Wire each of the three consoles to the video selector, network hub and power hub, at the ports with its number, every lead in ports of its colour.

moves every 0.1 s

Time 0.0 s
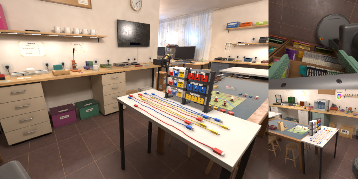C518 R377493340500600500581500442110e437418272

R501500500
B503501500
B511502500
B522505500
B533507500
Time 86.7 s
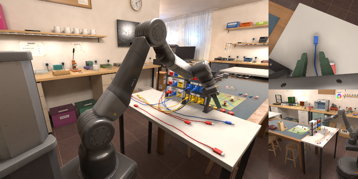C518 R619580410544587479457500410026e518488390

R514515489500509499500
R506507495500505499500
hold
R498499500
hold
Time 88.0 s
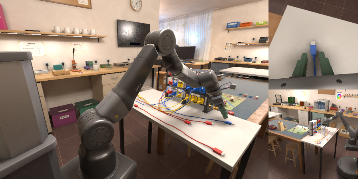C518 R627593405542587475448500414026e528496392

R509520493
R506513495
R502505498
hold
hold
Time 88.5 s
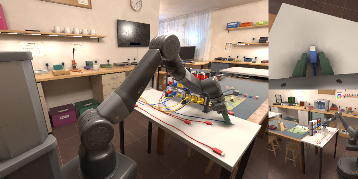C518 R630599403542587474448500414026e532500392

hold
R499499500500500500474
hold
hold
hold
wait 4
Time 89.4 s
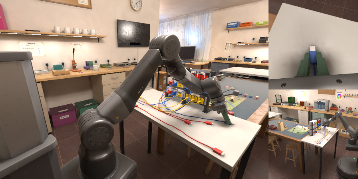C518 R631599403542587474448500414014e532500392

R493487501500495500500
R486474503500489500500
R480466506500482499500
R476465510500477500500
R472465515500475500500
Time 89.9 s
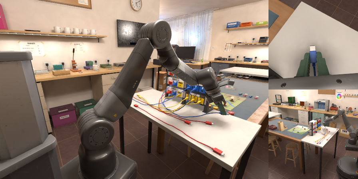C518 R621584407548587489477500403014e520489387

R471467519500474500500
R470470522500474500500
R469472525500474500500
R470475528500474500500
R472479532499474501500
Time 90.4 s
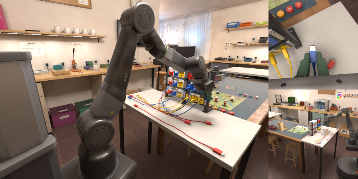C518 R605569421548586513526500404014e503477381

R477484535499474501500
R483489536500475500500
R492495530501480500500
R499500522500486500500
R501501511500493500500
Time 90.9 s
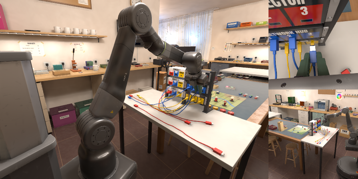C518 R600566437540587529559500419014e500476383

hold
R499499499
hold
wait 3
R499499498
hold
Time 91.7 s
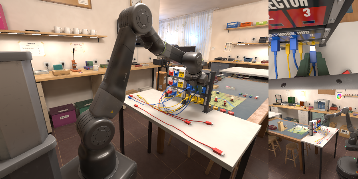C518 R600566437540587529560500420014e501477383

hold
hold
R505500504
R510500509
R511500509
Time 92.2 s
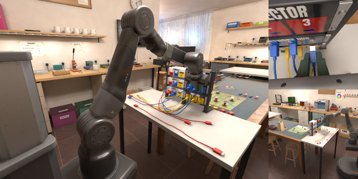C518 R603567439540587529560500420014e503478385

R509499507
R510499507
R512500509
R510500508
hold
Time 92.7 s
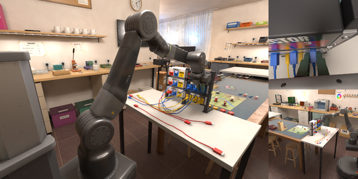C518 R607566442539588529559500420014e507481387

R503500503
R500500500
hold
hold
hold
R499499500500500500500
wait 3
R499499500500500500517
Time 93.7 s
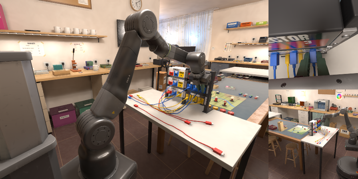C518 R607566442539587529559500419014e506480387

hold
hold
hold
R496495498501499499500
R490485498501497499500
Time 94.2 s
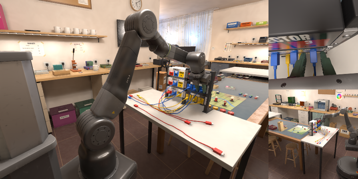C518 R606566442540587530560500420031e506480387

R479478500500494500500
R466477507500487500500
R455481516500481500500
R447487525500478500500
R443495530500478500500
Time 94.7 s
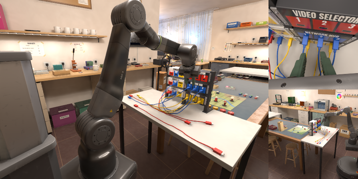C518 R587556448531587539579500439031e493473381

R442501533500479500500
R443505535500479500500
R444508535500478501500
R444511535500478501500
R445514536500479500500
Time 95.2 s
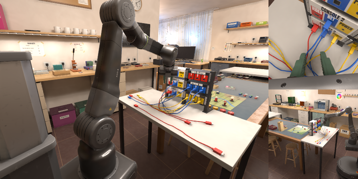C518 R556559468512587548597500476031e484471382

R446515536500479500500
R447517535500478501500
R447518534501478501500
R448520534501479501500
R449521534500479500500
